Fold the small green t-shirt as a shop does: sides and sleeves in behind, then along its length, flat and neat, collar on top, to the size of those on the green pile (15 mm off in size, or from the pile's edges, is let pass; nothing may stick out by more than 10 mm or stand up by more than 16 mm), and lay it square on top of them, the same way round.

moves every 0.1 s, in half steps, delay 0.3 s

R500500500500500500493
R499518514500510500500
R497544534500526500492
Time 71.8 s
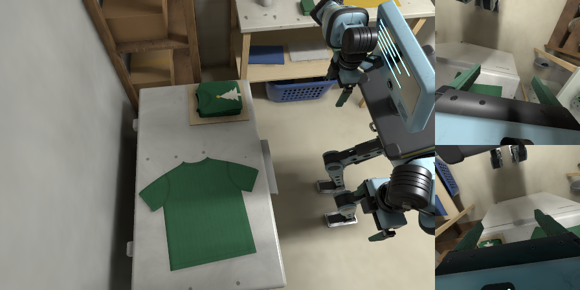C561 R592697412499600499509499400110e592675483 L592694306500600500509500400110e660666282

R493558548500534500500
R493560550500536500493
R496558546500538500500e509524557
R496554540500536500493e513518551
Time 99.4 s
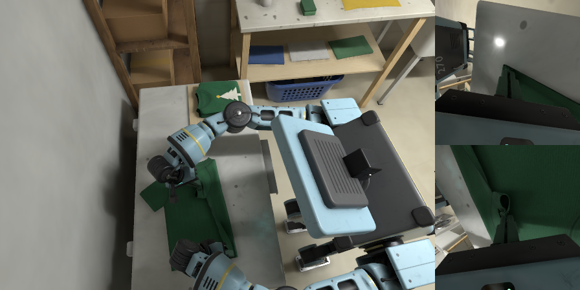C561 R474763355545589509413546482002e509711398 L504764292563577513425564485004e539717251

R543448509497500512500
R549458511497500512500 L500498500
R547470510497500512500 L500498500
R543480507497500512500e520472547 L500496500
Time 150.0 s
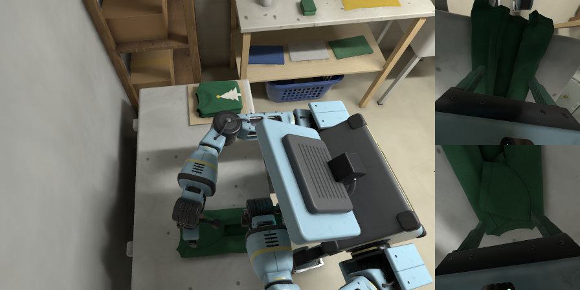C561 R473758312498600497503497400098e500709384 L522758311497600497502497400090e541688240

R509480533488522508496 L485482466487528511497e515492481
R510480531488522508500 L485480468487526511500e510502482
R508480530486522507496 L484480470487526511496e505516479
R506482528486522507500 L484484470487526511500
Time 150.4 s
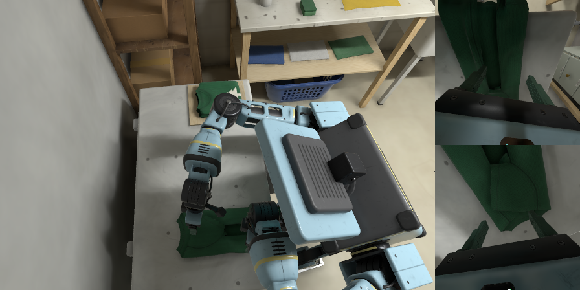C561 R474754320491599487486486402083e500705400 L519754303488599490482488402083e544689235

R508486526488524508497 L486486472487528511496
R509492525488524508500 L485490474489526512500
R509498523486522507496 L485496474490526510497
R507500522486522507500 L485500476488528510500
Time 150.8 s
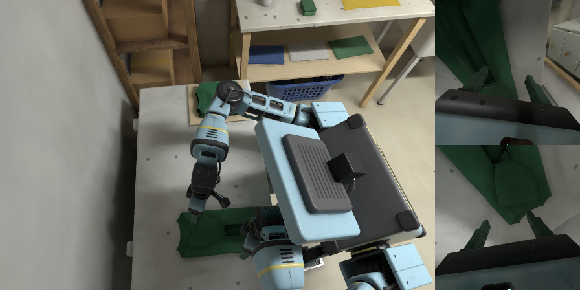C561 R476749327481596479468474409076e503703414 L515749296475596484461475411075e546690230

R507500522488522508496 L484500478487528511496
R510500521488524508500 L484498480487526511500
R510498519486524507496 L485498482487526511496
R508498518486522509500 L483498484489526512500
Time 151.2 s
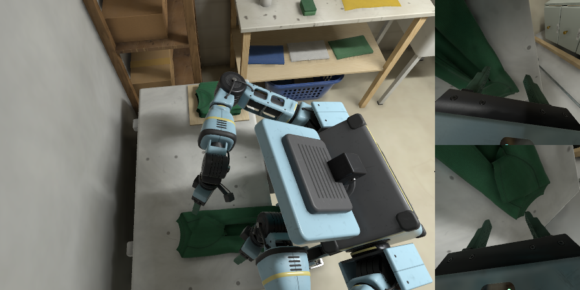C561 R478749331472592474457463418068e504704421 L513749291466592482448465422068e549691226

R507498516488522510497 L483498484489526512496
R509498514488522508500 L485498486490526510500
R509498514486522507496 L484498488488528510497e505526479
R510498512486522507500 L484498490487528511500
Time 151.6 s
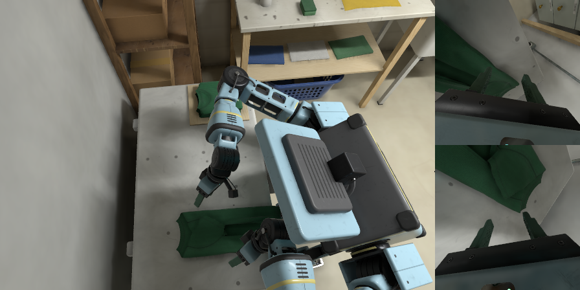C561 R480748335461587470446452431061e507704429 L509748287454587482437454437060e551692223

R508500512488524508496 L484498490489526512496
R510498510488524508500 L485498493489526512500
R510498510488522508497e503498503 L485498495489526512496
R508498508488522508500e502496502 L485498495489526512500
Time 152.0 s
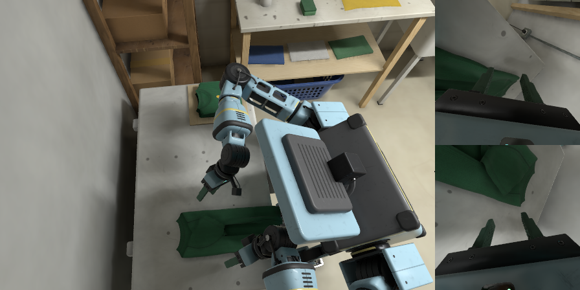C561 R482748338451582469438442447053e509705433 L505748284444581485430443457053e553696218

R509498506486524509496e499498496 L484498497488526510496
R511498505486524509500 L484498498488528510500
R509498504488520508500 L484498500489526512500
R505498503493512505500 L492498500494514507500
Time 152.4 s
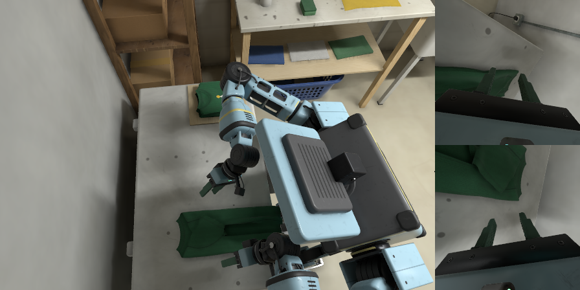C561 R484747340441575470434434464046e509705434 L502748283434575491428434477045e556698214

R502500500
hold
L500500500500500500500
hold
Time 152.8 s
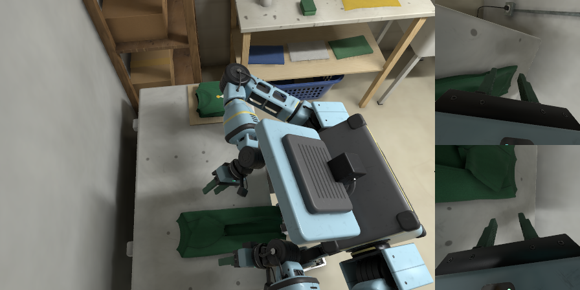C561 R486747341434570472433429478046e509705433 L499747283429571496430429491045e559699211

B494502498
B483506495
B471511492
B460515489
B452518486
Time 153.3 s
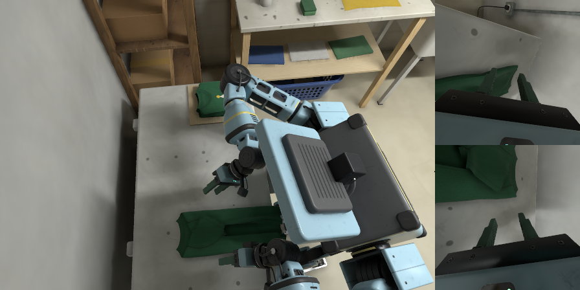C561 R487748341434570473433429478046e510705433 L500748283430571496429430492045e559699211

B447520484
B443522483
B442522482
B443522483
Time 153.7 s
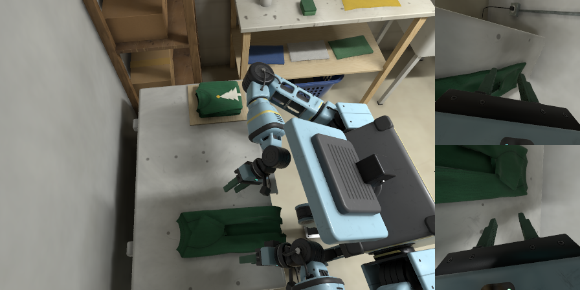C561 R507747343433570475432429481046e530705434 L518747284429571499429429494045e572699211

B448520485
B454517487
B462514489
B473510491
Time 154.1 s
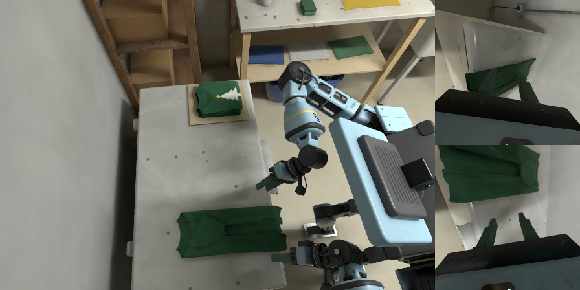C561 R535747345432570479432429484046e562705434 L543747285429571503429429498045e593699209

B484506495
hold
hold
hold
